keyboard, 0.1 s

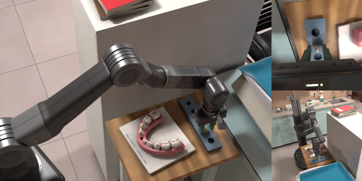R 286 1422 916, 0 100 0, -92 0 -38, 32. Base. Camera 1462, 1 79 61, 100 -2 0

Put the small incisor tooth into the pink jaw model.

> x32
